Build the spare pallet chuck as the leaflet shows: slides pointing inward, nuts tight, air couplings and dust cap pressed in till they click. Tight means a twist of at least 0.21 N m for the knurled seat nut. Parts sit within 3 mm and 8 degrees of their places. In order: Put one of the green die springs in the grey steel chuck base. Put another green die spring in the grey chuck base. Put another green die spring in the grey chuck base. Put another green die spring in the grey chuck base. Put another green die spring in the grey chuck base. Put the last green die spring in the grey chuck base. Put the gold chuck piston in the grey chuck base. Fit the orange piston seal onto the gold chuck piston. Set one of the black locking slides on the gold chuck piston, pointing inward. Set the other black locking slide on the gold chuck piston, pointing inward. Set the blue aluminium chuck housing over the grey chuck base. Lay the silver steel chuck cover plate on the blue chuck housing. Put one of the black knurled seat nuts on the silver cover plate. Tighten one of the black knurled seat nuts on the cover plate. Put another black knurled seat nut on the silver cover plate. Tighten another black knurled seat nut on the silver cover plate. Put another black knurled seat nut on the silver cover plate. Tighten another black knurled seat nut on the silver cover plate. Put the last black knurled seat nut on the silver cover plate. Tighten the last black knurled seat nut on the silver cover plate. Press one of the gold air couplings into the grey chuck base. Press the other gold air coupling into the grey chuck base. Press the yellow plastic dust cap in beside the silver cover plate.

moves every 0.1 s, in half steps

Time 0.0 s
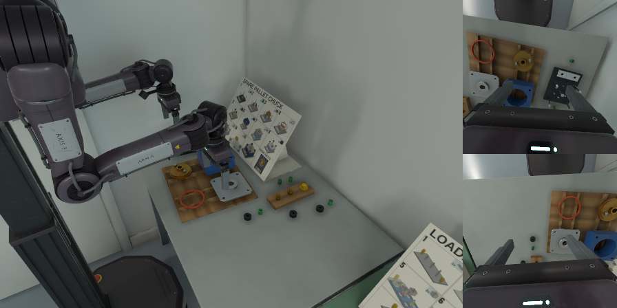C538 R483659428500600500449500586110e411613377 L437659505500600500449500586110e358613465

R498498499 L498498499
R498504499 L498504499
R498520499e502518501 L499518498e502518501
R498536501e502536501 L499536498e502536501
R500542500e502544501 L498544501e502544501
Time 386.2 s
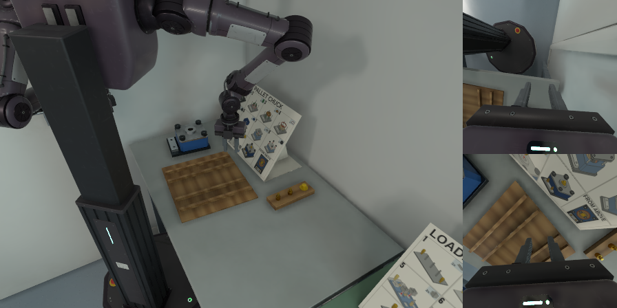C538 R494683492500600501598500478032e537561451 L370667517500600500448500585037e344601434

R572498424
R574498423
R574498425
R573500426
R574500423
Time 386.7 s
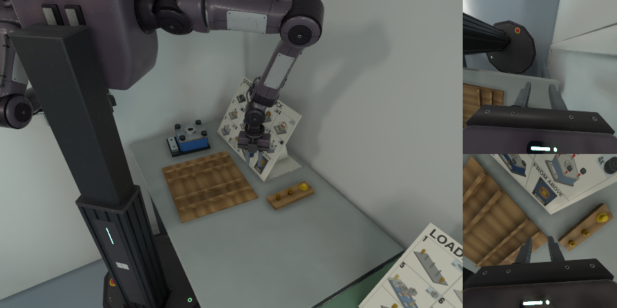C538 R515682471500600500598500478032e537547436 L370667517500600500448500585037e344601434

R573498426500498500500
R567504429
R561512437500498500500
R545528452
R525542472500496500500
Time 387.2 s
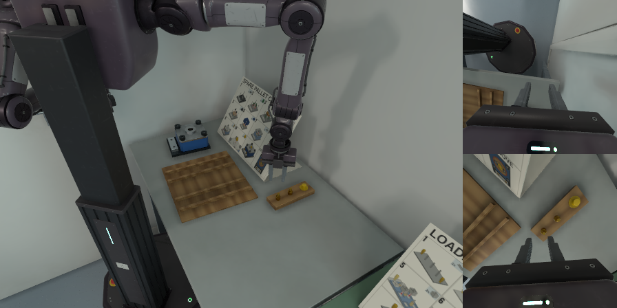C538 R536686451500600500598500480032e537543433 L370667517500600500448500585037e344601434

R511538487
R503524495499498498500
R498510499
hold
hold
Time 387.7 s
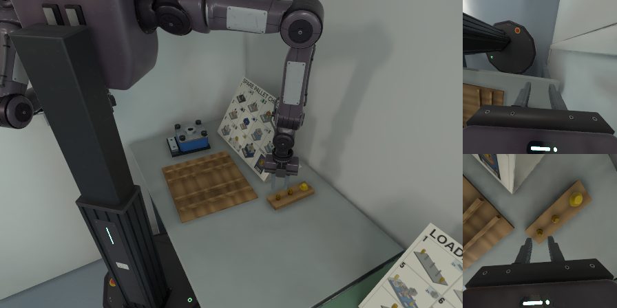C538 R537692450500600500598500482032e537548436 L370667517500600500448500585037e344601434

hold
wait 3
R498500501
hold
hold
hold
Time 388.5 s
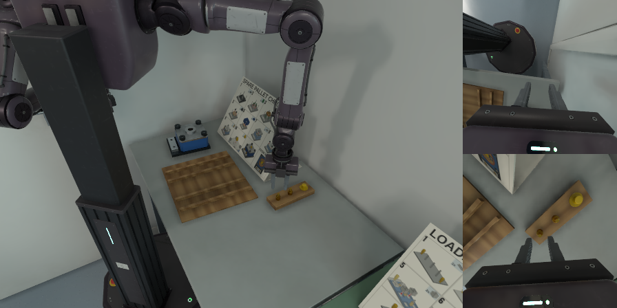C538 R537693450500600500598500482032e537548436 L370667517500600500448500585037e344601434

R498508499
R496520501
R498532501
R498540499
R498532499
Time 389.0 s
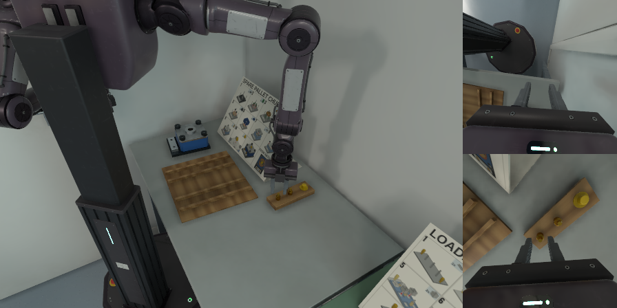C538 R537700450500600500598500482032e537555439 L370667517500600500448500585037e344601434

R498520499
R498508499
hold
hold
R498498499500500500468
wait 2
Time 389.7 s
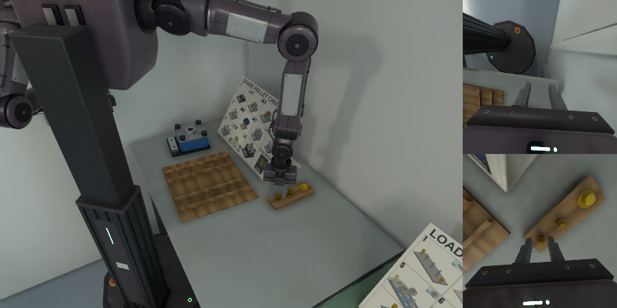C538 R537702450500600500598500482032e537558440 L370667517500600500448500585037e344601434

hold
hold
hold
hold
hold
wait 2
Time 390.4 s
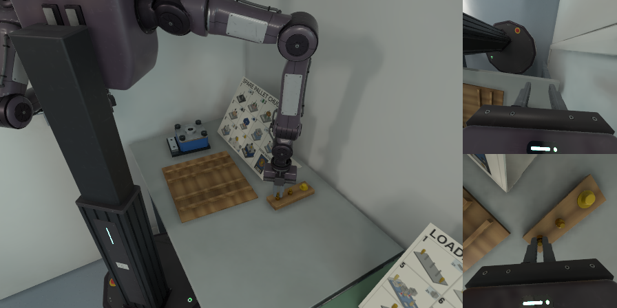C538 R537702450500600500598500482011e537558440 L370667517500600500448500585037e344601434

R498484499
R498466499
R500442500500498500500
R497424503500492500500
R488418516500484500500
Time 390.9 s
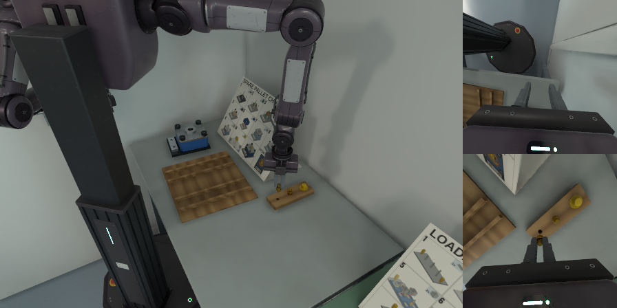C538 R537691450500600500599500485011e537547435 L370667517500600500448500585037e344601434

R478420531500478500500e490442465
R464436556500474500500e491466476
R453456576500472500500e498494492
R446476588500472500500
R441490593500472500500
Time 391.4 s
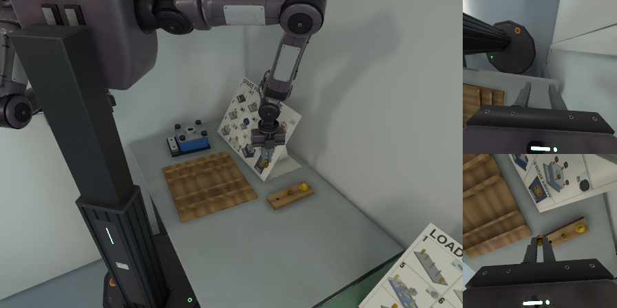C538 R525676469501600500599499512011e536540431 L370667517500600500448500585037e344601434

R441498593498472501500
R443498593500470500500
R441498593500470500500
R441498592500472500500
R441498592500472500500
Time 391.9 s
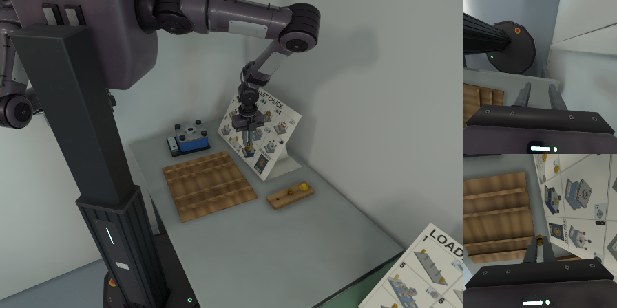C538 R509676496500600500592500539011e538554446 L370667517500600500448500585037e344601434

R440498590500470500500
R435498587500466500500
R431498580500464500500e483540586
R425498567500464500500
R420498556502462499500
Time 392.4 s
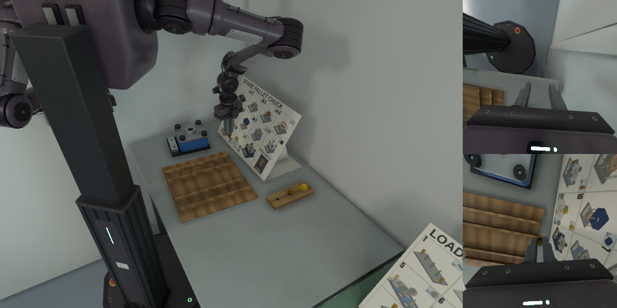C538 R490676517500600500574500567011e534567468 L370667517500600500448500585037e344601434

R412498548502462499500
R408498542499464498500
R401498538499466498500
R397500539500468500500
R397500539500468500500
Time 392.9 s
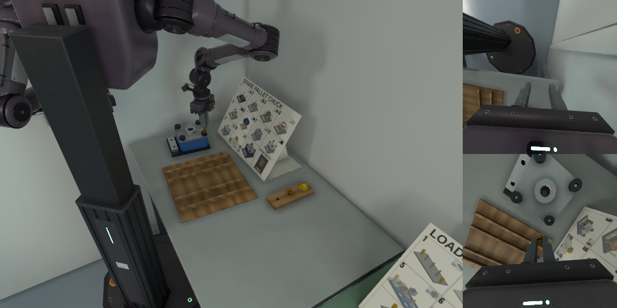C538 R463676529500600500547500588011e521577488 L370667517500600500448500585037e343601434

R398498537500466500500
R402498536500464500500
R406498535500464500500
R408498534500464500500
R412498533500464500500
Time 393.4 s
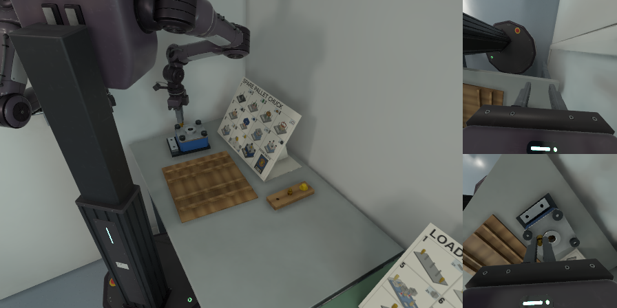C538 R436676539501600500514500599011e500581507 L370667517500600500448500585037e343601434

R421502529502468499500
R434510525502474501500
R456530514501480502500
R479550506500484500500
R492564502
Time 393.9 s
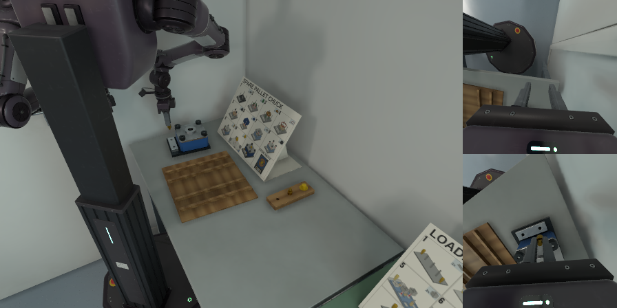C538 R423684544501600500493500600011e483583513 L370667517500600500448500585037e343601434

R500566500
R501548498
R501528498
R501512498501498502500
hold
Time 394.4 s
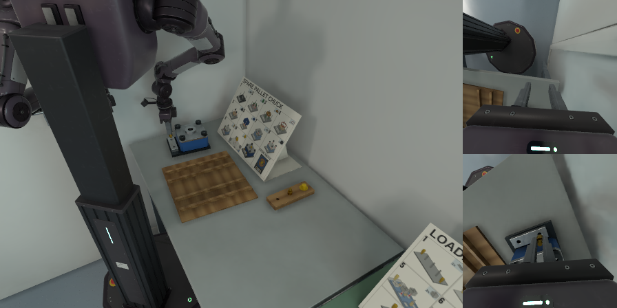C538 R423694544500600500492500600011e479587512 L370667517500600500448500585037e343601434

R501498498
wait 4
R501498496
hold
R501500498
hold
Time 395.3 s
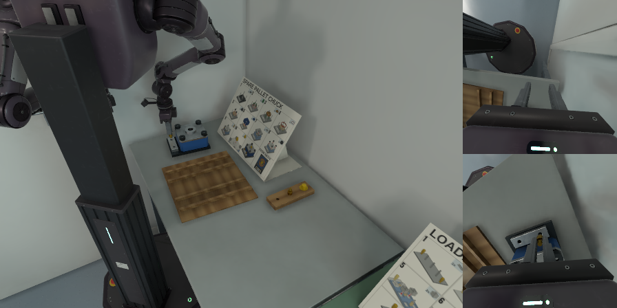C538 R423694544500600500492500600011e479587512 L370667517500600500448500585037e344601434

hold
hold
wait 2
R502506499
R504514501
R504518499
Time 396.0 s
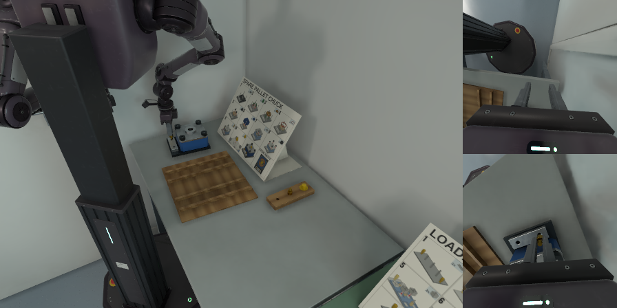C538 R424697544500600500492500600011e478588511 L370667517500600500448500585037e344601434

R501518498
R501516498
R503520497
hold
hold
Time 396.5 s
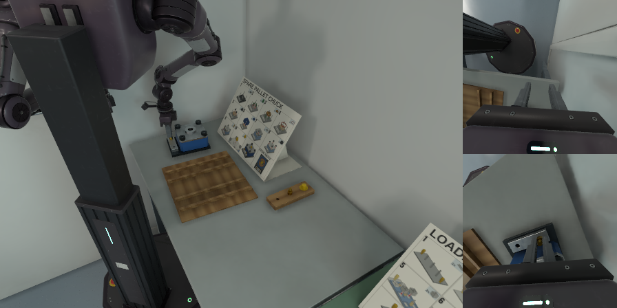C538 R423699544500600500492500600011e476589511 L370667517500600500448500585037e344601434

hold
R504500499
hold
R504506499
R504514499
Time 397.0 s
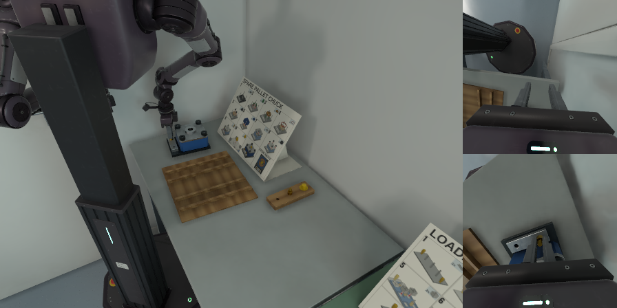C538 R423700544500600500492500600011e476589511 L370667517500600500448500585037e344601434

R504520499
R503526497
R504524499
hold
hold
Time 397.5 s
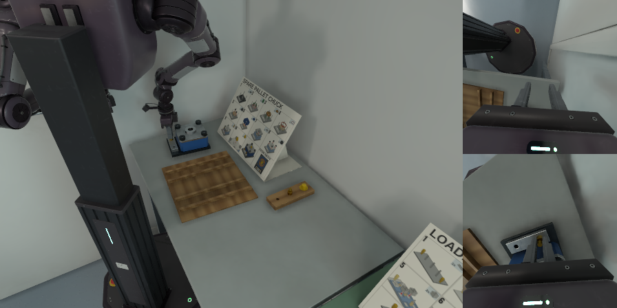C538 R423701544500600500492500600011e475589511 L370667516500600500448500585037e344601434

R504514499
R504504499
R504498499
R504492499
hold
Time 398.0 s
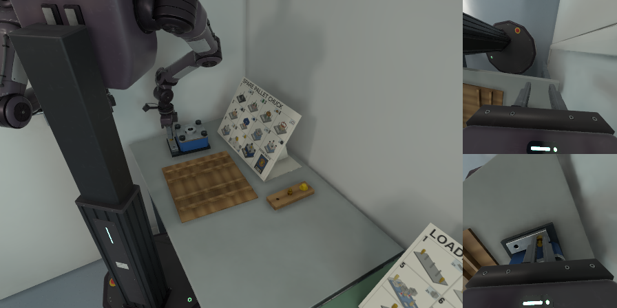C538 R423701544500600500492500600011e476589511 L370667517500600500448500585037e344601434

hold
R504492499502502499511
hold
hold
hold
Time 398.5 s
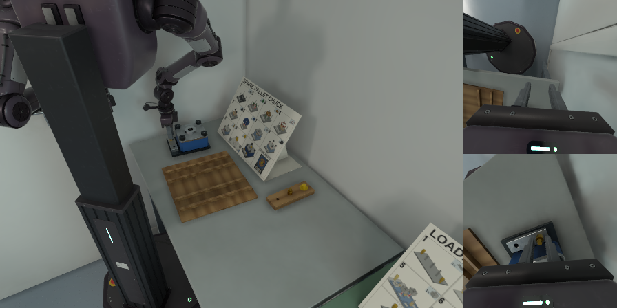C538 R424700544500600501493499600022e477589511 L370667517500600500448500585037e343601433

hold
hold
hold
hold
R499486498
R499468498
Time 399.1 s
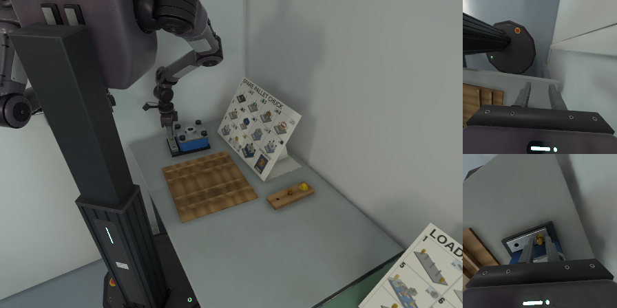C538 R424699544500600501493499600022e477589511 L370667517500600500448500585037e344601434

R501452498
R503444495
R510448491500502500500
R522458481498506501510
R545470467498510499500
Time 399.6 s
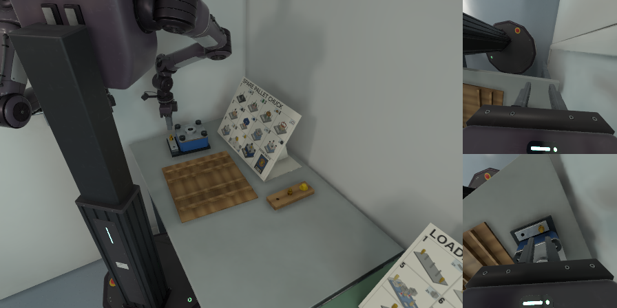C538 R426685543500600500495500600022e486584512 L370667517500600500448500585037e344601434

R566480452499514498500
R579490442500520500500
R586494436500524500500
R585498434500528500500
R584500437500530500500
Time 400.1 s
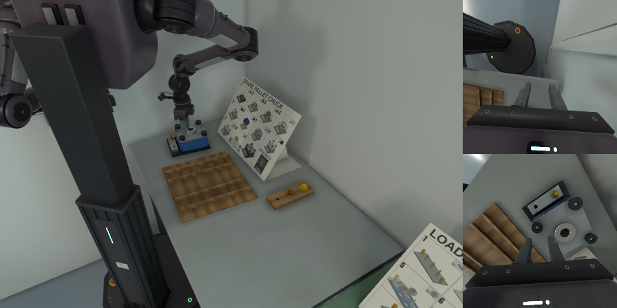C538 R447682528500600500516499599032e509581500 L370667517500600500448500585037e344601433

R584500437500532500500
R580500438500534500500
R577500441500536500500
R575500443500536500500
R575500443500536500500
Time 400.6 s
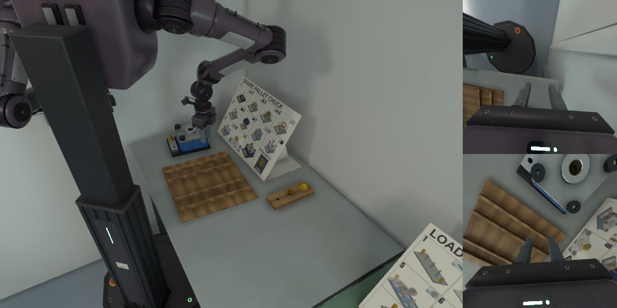C538 R470682511500600500547500588032e527575479 L370667517500600500448500585037e344601434

R577500443500536500500
R579500440500536500500
R583498439500534500500
R582498437500530500500
R584498437500528500500
